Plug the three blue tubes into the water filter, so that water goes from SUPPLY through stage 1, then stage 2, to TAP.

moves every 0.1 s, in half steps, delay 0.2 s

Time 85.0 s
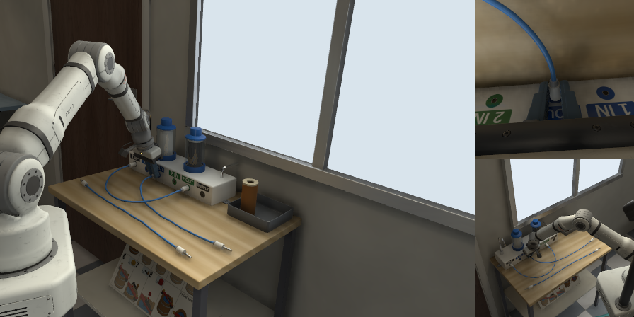C520 R434647598522595524424501565014e410534512

hold
hold
R515494517
R507494509
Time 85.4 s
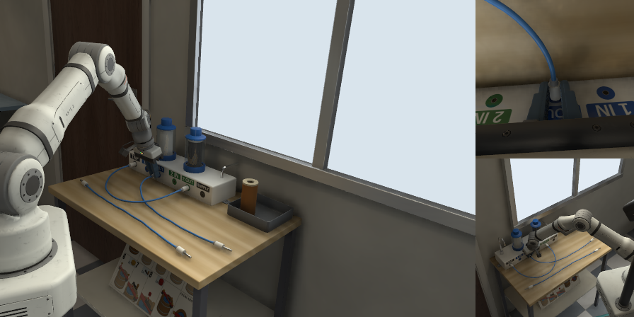C520 R434647598521595523424501565014e410535513

R502494502
R496494497505500497500
R497494495
hold
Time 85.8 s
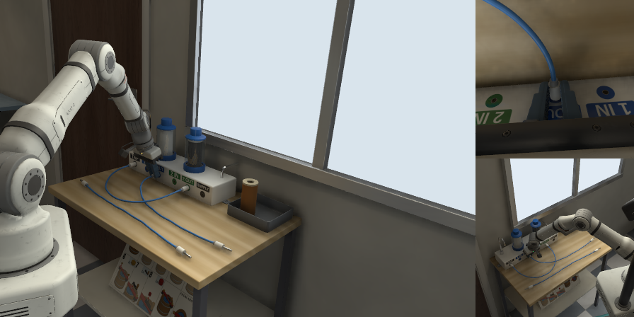C520 R434647598522594526424500565014e410533512

hold
R498494498500500500518
hold
hold
R500500500
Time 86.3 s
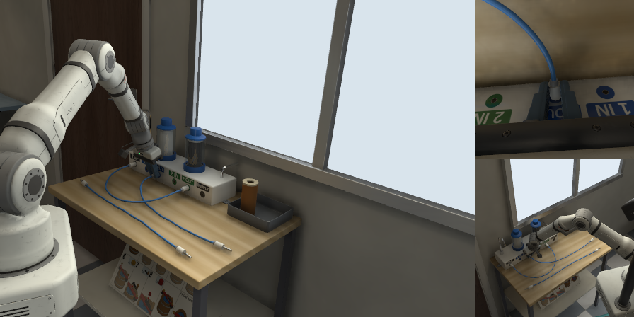C520 R434647598522594526424500565021e410532512

hold
hold
hold
R499478484500502500500
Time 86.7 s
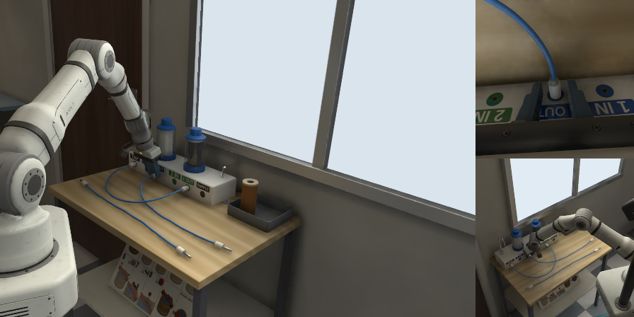C520 R434646598523594526424500565032e410532512

R504458466500508500500
R520454441500520500500
R538470421500530502500
R550484413500536502500
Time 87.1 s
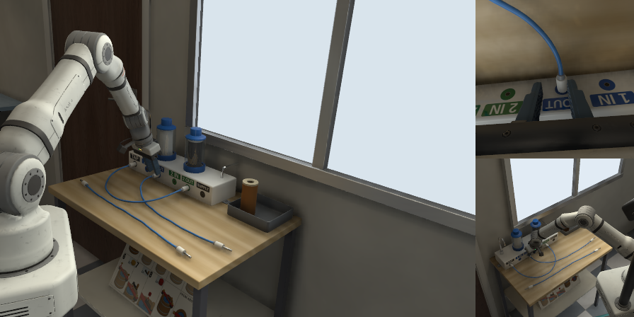C520 R436640591524594525429500570032e410525507

R554490410500538500500
R556494410498538500500
R556496410498536502500
R556496410500536502500
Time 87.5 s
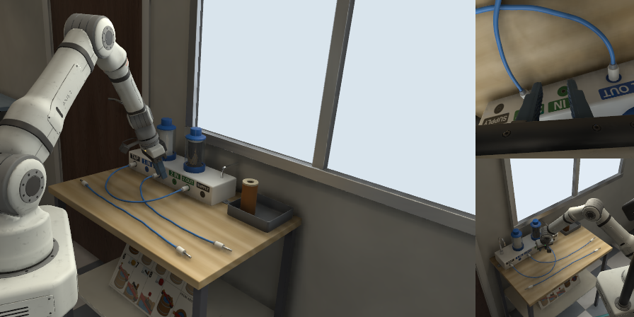C520 R448637571530594517451500587032e414516498

R554496410500538500500
R554496410498538500500
R556496410498536500500
R556496410500536500500
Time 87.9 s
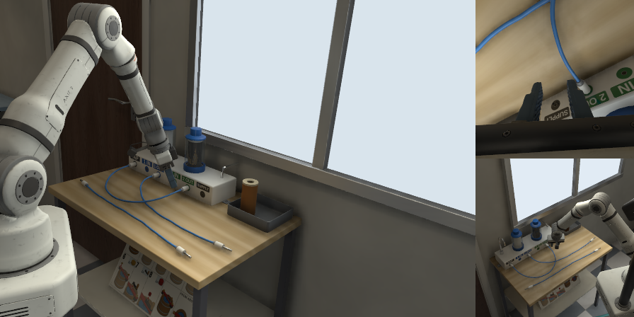C520 R460636552532594508477500597032e420510491

R554496410500536502500
R554496410500538502500
R554496410500538500500
R552496410498536500500
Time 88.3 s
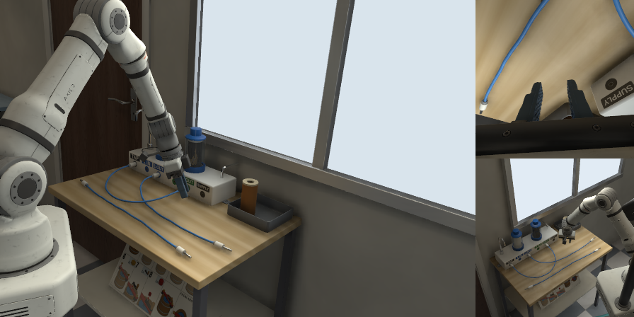C520 R471636535532595500501499600032e425507485

R552496410498536500500
R554496410500536500500
R554500410500536500500
R551506416500536500500
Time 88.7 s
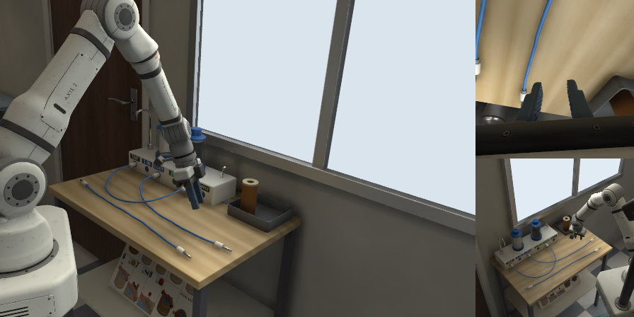C520 R484635513531595490532500595032e434504475

R546516425500532502500
R534528445500524502500
R522534467500516500500
R510524488
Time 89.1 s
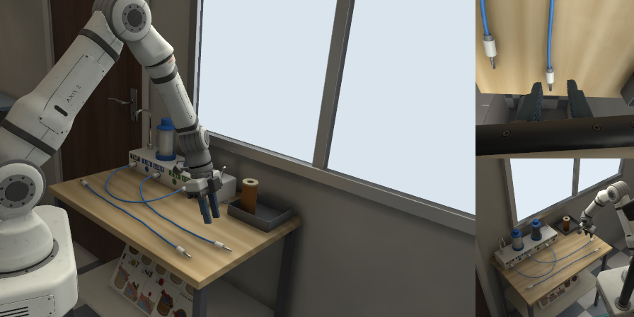C520 R494637498527595484552500585032e440504471

hold
hold
hold
R502520498
